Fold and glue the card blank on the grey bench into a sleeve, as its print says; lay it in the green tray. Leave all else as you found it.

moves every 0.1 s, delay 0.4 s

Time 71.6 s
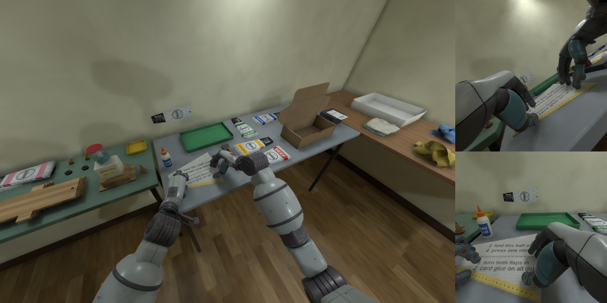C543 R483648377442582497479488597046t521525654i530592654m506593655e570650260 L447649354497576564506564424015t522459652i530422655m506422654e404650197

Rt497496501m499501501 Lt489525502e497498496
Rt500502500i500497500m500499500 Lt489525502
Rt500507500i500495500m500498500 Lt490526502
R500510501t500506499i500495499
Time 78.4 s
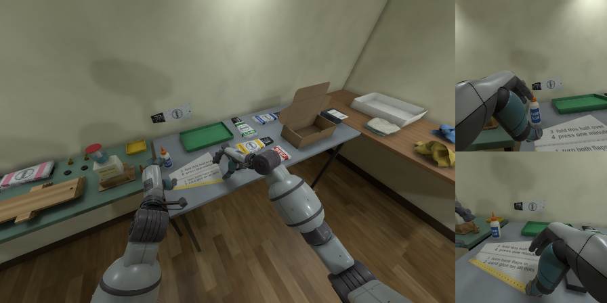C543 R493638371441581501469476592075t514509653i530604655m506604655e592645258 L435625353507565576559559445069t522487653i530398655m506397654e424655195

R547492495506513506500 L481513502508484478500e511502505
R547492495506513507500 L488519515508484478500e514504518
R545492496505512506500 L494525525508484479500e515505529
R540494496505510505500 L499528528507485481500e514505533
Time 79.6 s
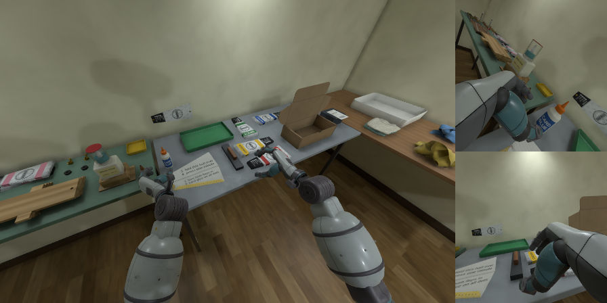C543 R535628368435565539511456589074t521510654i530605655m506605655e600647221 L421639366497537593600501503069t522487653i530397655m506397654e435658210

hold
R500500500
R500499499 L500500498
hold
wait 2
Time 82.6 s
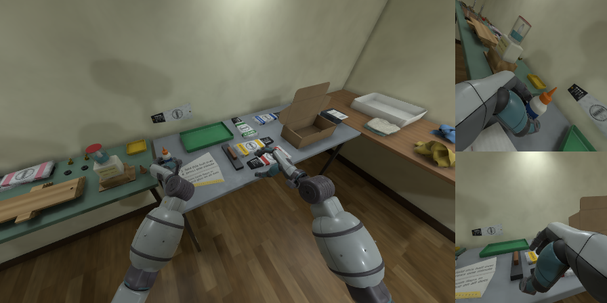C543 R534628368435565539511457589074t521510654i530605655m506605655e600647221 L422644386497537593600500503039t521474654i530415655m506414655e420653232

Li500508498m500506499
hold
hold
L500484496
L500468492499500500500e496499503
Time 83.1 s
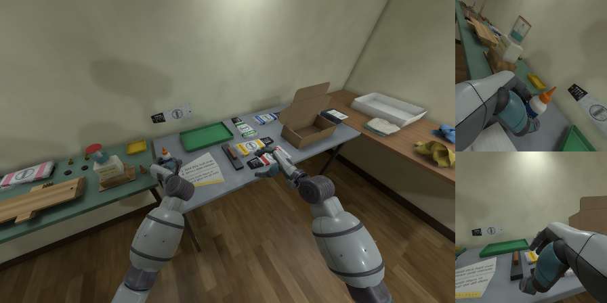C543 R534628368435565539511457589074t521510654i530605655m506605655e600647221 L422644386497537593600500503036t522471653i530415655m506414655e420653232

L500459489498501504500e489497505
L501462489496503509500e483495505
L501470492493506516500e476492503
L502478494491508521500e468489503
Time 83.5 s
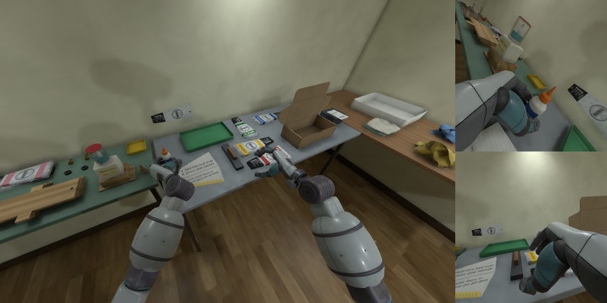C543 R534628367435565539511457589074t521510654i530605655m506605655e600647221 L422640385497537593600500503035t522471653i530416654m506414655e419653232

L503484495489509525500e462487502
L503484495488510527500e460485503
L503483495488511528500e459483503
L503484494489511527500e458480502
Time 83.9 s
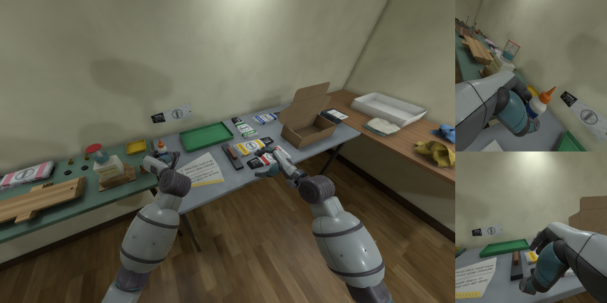C543 R534628368435565539511456589074t521510654i530605655m506605655e600647221 L422626382496544590599516496035t522471653i530416654m506414655e410650234

L504484494489513526500e456477501
L504483493489514526500e453473501
L503483493490515526500e452470501
L503483493490515526500e452467501
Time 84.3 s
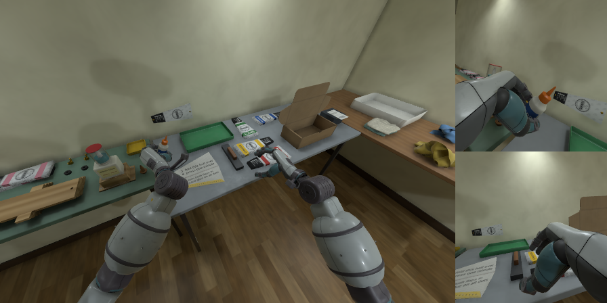C543 R534628368435565539511457589074t521510654i530605655m506605655e600647221 L423620379489555583583550478035t522471653i530416654m506414655e394643236

L504486494490516526500e454464501
L504488494490516526500e456462501
L504496493491515526500e460462498
L504503493492515526500e464463496
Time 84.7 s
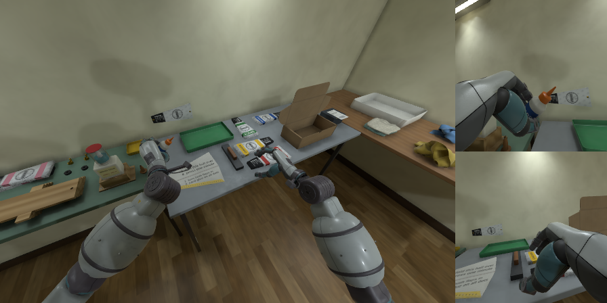C543 R534628368435565539511457589074t521510654i530605655m506605655e600647221 L424614376482561577553572455035t522471653i530416654m506414655e375632237

L504510493493515526500e468466494
L503515493493515526500e471468494
L503516494494515527500e474469495
L504516494494515527500e477469497
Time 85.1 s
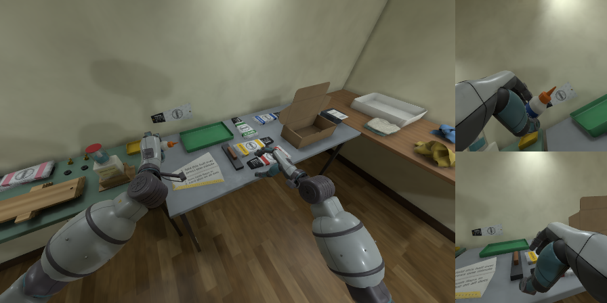C543 R534628368435565539511457589074t521510654i530605655m506605655e600647221 L425610373475563574518578440035t522471653i530416654m506414655e362621237

L504516493494513528500e482472500
L504517493493511528500e485476503
L504517494493510529500e489480506
L504517494493509529500e492483508
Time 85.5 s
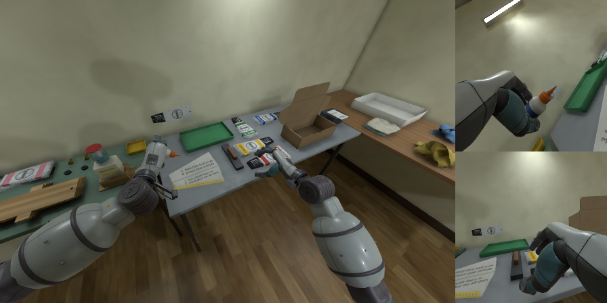C543 R534628368435565539511457589074t521510654i530605655m506605655e600647221 L426616370466557575470569434035t522471653i530416654m506414655e349605235

L504516494494508529500e494486509
L503515494494508527500
L503513495495507524500
L502510496496505520500
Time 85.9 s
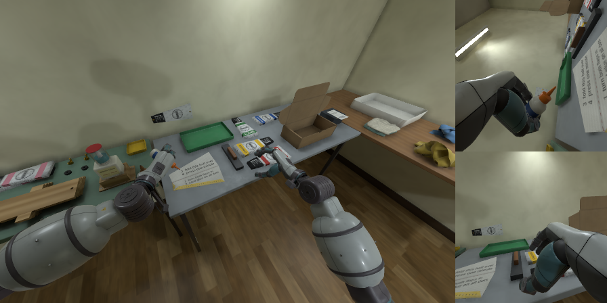C543 R534628368435565539511457589074t521510654i530605655m506605655e600647221 L427623367456547577436543437035t522471653i530416654m506415655e344597238

L502508496496503514500
L501505497497502510500
hold
Lt499488497
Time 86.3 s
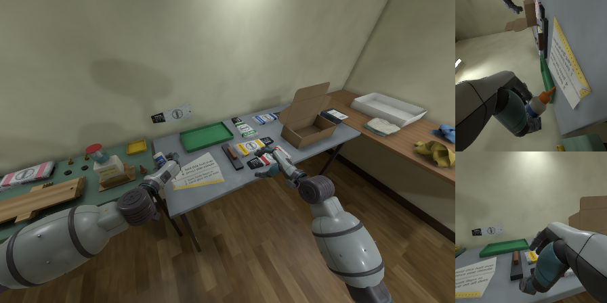C543 R534628368435565539511457589074t521510654i530605655m506605655e600647221 L428628365449534579419512443035t522471653i530416654m506415655e343593241

L500500500500500500500
hold
L500501500
L498508500500501500500
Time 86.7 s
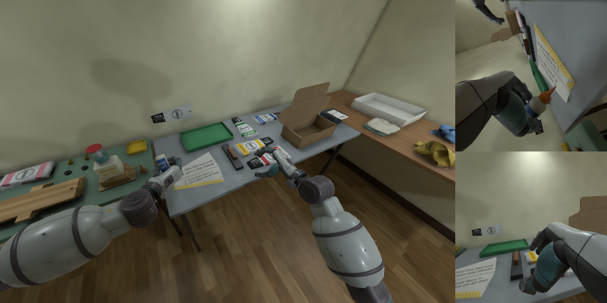C543 R534628368435565539511457589074t521510654i530605655m506605655e600647221 L428630364447530580417500445035t522471653i530416654m506415655e343593242

L496516500
L496517500
R500500500 L499512500e500502499
L499508500
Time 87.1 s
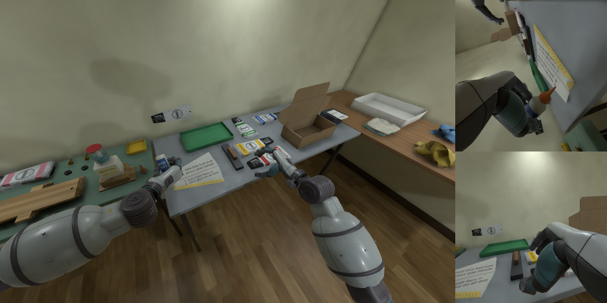C543 R534628368435565539511457589074t521510654i530605655m506605655e600647221 L428630364447529580417500445035t522471653i530416654m506414655e343593242

L500506500
L500504500
hold
L499500503
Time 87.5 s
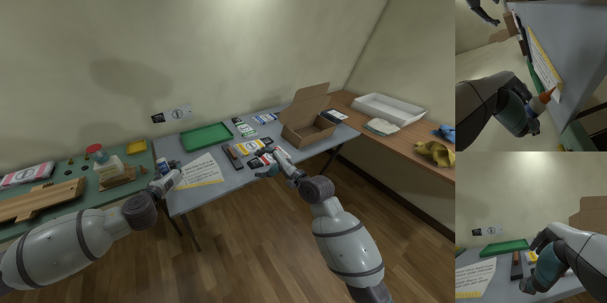C543 R535628368435565539511457589074t521510654i530605655m506605655e600647221 L427636364448529580416500446035t522471653i530416654m506414655e344594241

L498499506
L497499508
L497500508
L497500507
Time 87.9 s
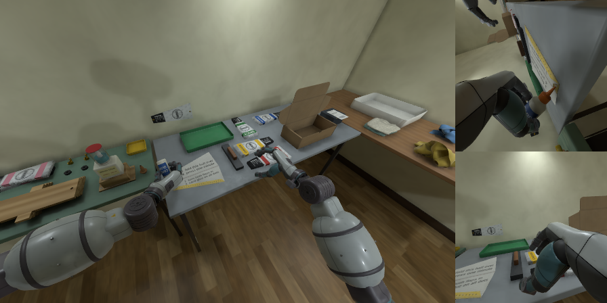C543 R535628368435565539511457589074t521510654i530605655m506605655e600647221 L426638364448529580416500445035t522471653i530416654m506414655e344595241

L498499506
L499493504
L501489501
L508491495
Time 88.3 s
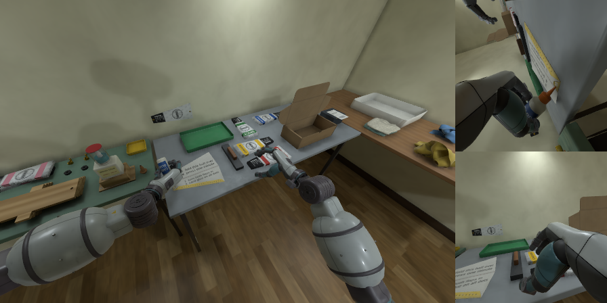C543 R535628368435565539511457589074t521510654i530605655m506605655e600647221 L425638367448529580416500445035t522471653i530416654m506414655e344595242

L516497490
L519500488
L518500490e505507505
L511501494
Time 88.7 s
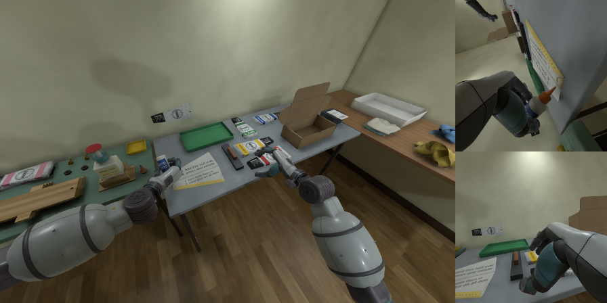C543 R535628368435565539511457589074t521510654i530605655m506605655e600647221 L425635369448529580416500445035t522471653i530416654m506414655e344594243

hold
L500500499
hold
hold
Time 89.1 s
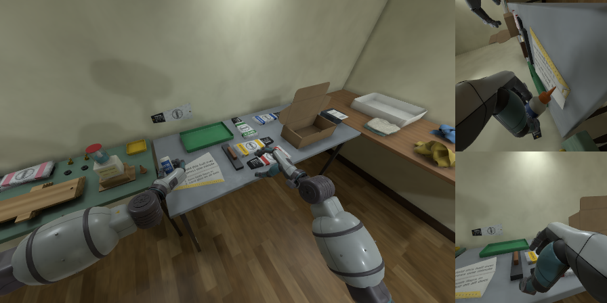C543 R534628368435565539511457589074t521510654i530605655m506605655e600647221 L433634364448529580416500446035t522471653i530416654m506414655e346597244

L500503500
L501505500
L501507500
L501506500
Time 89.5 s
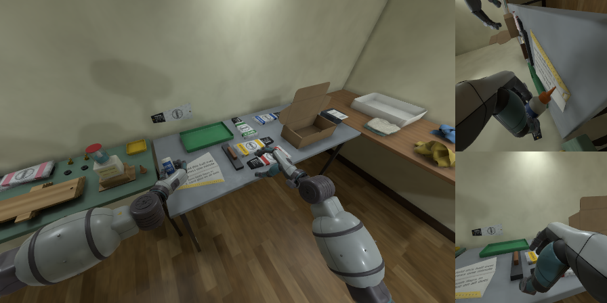C543 R535628368435565539511457589074t521510654i530605655m506605655e600647221 L433635364448529580416500445035t522471653i530416654m506414655e346597244

L505504501
L510501502
L513500502
L513500502
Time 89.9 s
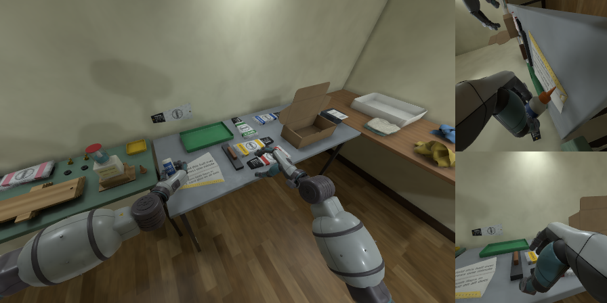C543 R535628368435565539511457589074t521510654i530605655m506605655e600647221 L433637364448529580416500445035t522471653i530416654m506414655e347598244

L513500502
L513499503
L513499503
L513499503e508506510
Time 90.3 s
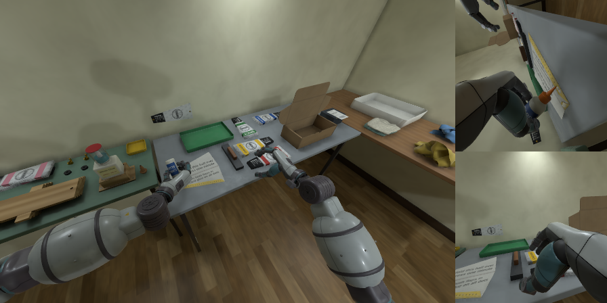C543 R534628368435565539511457589074t521510654i530605655m506605655e600647221 L437637365448529580416500446035t522471653i530416654m506414655e350601246

L513500502e508506509
L513500502e509506509
L513499502e509507508
L513499503e509507508
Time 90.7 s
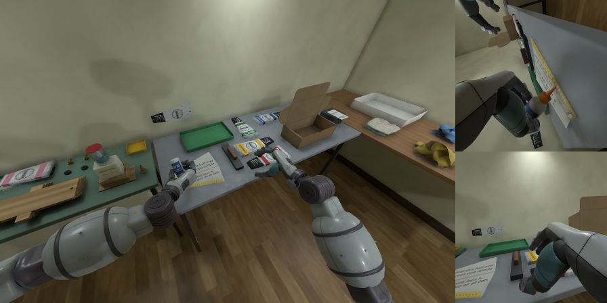C543 R535628368435565539511457589074t521510654i530605655m506605655e600647221 L443637366448529580416500446035t522471653i530416654m506414655e353604250

L512500503e509507508
L513500503e510506508
L513500502e509506508
L513499502e510506508
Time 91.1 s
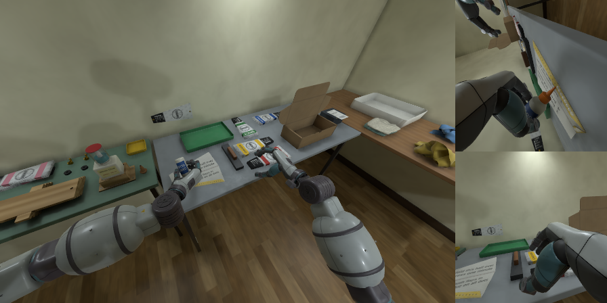C543 R534628368435565539511457589074t521510654i530605655m506605655e600647221 L448637367448529580416500446035t522471653i530416654m506414655e357607253

L513500502e510507508
L512500503e509506507
Le506504505
L503500500
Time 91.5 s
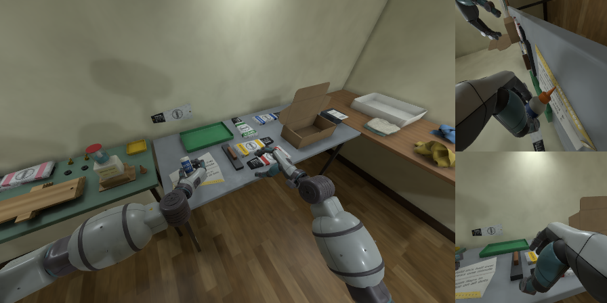C543 R534628368435565539511457589074t521510654i530605655m506605655e600647221 L454638368448529580416500446035t522471653i530416654m506414655e361610256

hold
hold
hold
hold
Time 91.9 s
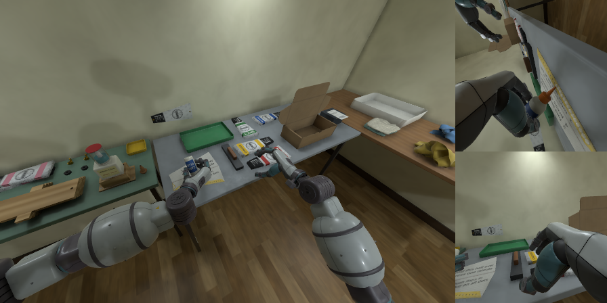C543 R534628367435565539511457589074t521510654i530605655m506605655e600647221 L457638368448529580416500445035t522471653i530416654m506414655e363612258

L504500502
L509500503
L513500504501499500500
L513500503
L513500503
L513499502t500488498m500505497
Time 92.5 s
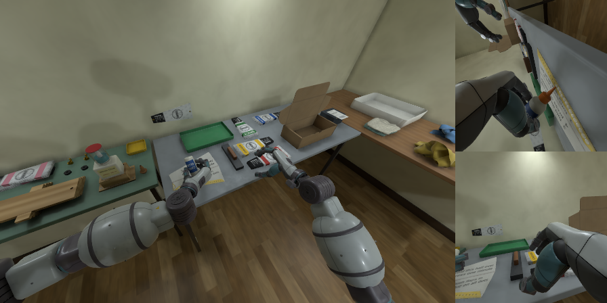C543 R535628368435565539511457589074t521510654i530605655m506605655e601647221 L458638369448529580416500446035t522471653i530416654m506414655e365612259

L513500502e509502509
L512500503e508502509
L512499503
L512500503
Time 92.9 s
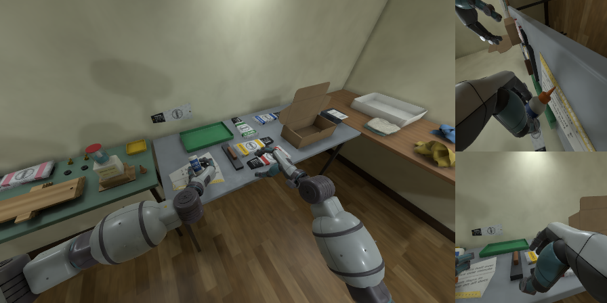C543 R535628368435565539511457589074t521510654i530605655m506605655e600647221 L463638370447529580417500445035t521471653i530416654m506414655e370616262

R500499500501500500500 L513499503
L513500503
L513500502
L513500502
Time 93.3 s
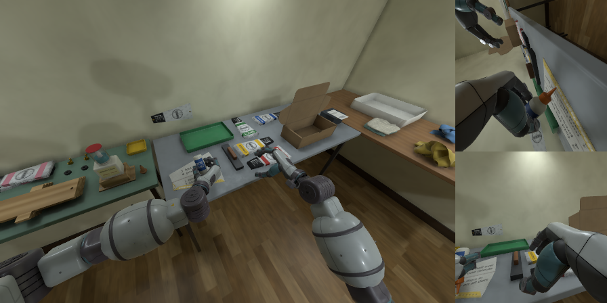C543 R534628368435565539511457589074t521510654i530605655m506605655e600647221 L468638371447529580417500445035t521471653i530416654m506415654e374617265

L512500502
L512500503
L513500503e510502508
L513500503
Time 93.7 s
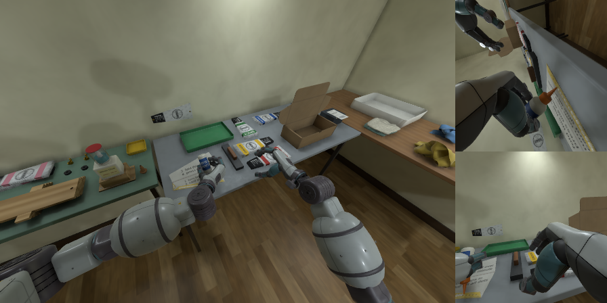C543 R534628368435565540511456589074t521510654i530605655m506605655e600647221 L474638372447529580417500445035t521471653i530416654m506415654e378620268

L513499502
L512499502
L507492501
L502485500
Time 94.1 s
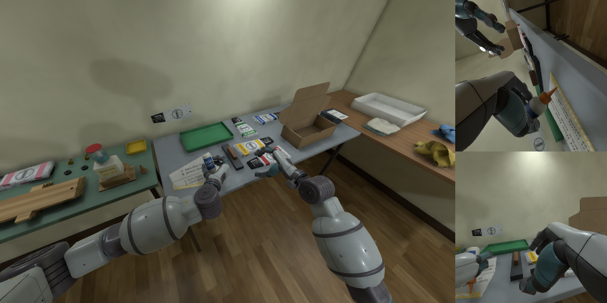C543 R534628368435565540511456589074t521510654i530605655m506605655e600647221 L478638373447529580417500445035t521471653i530416654m506415654e382621270

L500482500
L500483500e497493507
L500489500
Lt501488498i499506499m501504500
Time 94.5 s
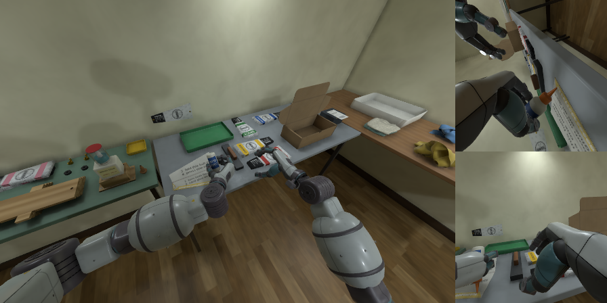C543 R534628368435564540511456589074t521510654i530605655m506605655e600647221 L483636374447528580417500445035t521471653i530416654m506415654e385622272

hold
hold
L497497500501499495500
L493493501502498489500
